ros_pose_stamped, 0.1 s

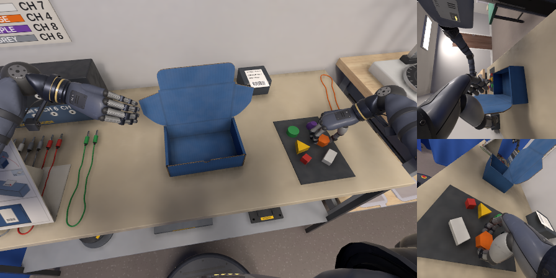R 484 -485 20, 0 0 -100, 24 97 0, 34, tips 15 21 124, 24 70 125, 7 70 125, -10 41 59, -21 40 54. L 546 160 199, 39 -60 -69, 74 65 -15, 65, tips 15 -7 124, 21 -87 126, 4 -87 126, -13 -87 122, -28 -89 109. Camera 123 -11 616, 58 -9 -81, -15 -99 0
right_pose: {position: {x: 0.4837, y: -0.4851, z: 0.0204}, orientation: {x: -0.121, y: -0.993, z: 0.001, w: 0.001}}
right_gripper: {position: 0.0344}
right_thumb: {thumb_x: 0.0149, thumb_y: 0.0209, thumb_z: 0.1241}
right_index: {index_x: 0.0236, index_y: 0.0704, index_z: 0.1255}
right_middle: {middle_x: 0.0066, middle_y: 0.0703, middle_z: 0.1253}
right_ring: {ring_x: -0.0096, ring_y: 0.0408, ring_z: 0.0593}
right_little: {little_x: -0.0214, little_y: 0.0402, little_z: 0.0537}
left_pose: {position: {x: 0.5464, y: 0.1601, z: 0.1988}, orientation: {x: 0.353, y: 0.850, z: -0.221, w: 0.323}}
left_gripper: {position: 0.0648}
left_thumb: {thumb_x: 0.0147, thumb_y: -0.0069, thumb_z: 0.1241}
left_index: {index_x: 0.0207, index_y: -0.0865, index_z: 0.1256}
left_middle: {middle_x: 0.0040, middle_y: -0.0868, middle_z: 0.1255}
left_ring: {ring_x: -0.0128, ring_y: -0.0868, ring_z: 0.1216}
left_little: {little_x: -0.0278, little_y: -0.0891, little_z: 0.1090}

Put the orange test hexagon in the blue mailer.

right_pose: {position: {x: 0.4841, y: -0.4784, z: 0.0445}, orientation: {x: -0.130, y: -0.992, z: 0.001, w: 0.001}}
right_gripper: {position: 0.0198}
right_thumb: {thumb_x: 0.0151, thumb_y: 0.0275, thumb_z: 0.1232}
right_index: {index_x: 0.0231, index_y: 0.0662, index_z: 0.1247}
right_middle: {middle_x: 0.0066, middle_y: 0.0673, middle_z: 0.1247}
right_ring: {ring_x: -0.0096, ring_y: 0.0409, ring_z: 0.0591}
right_little: {little_x: -0.0212, little_y: 0.0402, little_z: 0.0536}
left_pose: {position: {x: 0.5464, y: 0.1601, z: 0.1989}, orientation: {x: 0.353, y: 0.850, z: -0.221, w: 0.323}}
left_gripper: {position: 0.0650}
left_thumb: {thumb_x: 0.0148, thumb_y: -0.0069, thumb_z: 0.1241}
left_index: {index_x: 0.0207, index_y: -0.0867, index_z: 0.1256}
left_middle: {middle_x: 0.0040, middle_y: -0.0870, middle_z: 0.1255}
left_ring: {ring_x: -0.0130, ring_y: -0.0865, ring_z: 0.1213}
left_little: {little_x: -0.0279, little_y: -0.0891, little_z: 0.1089}
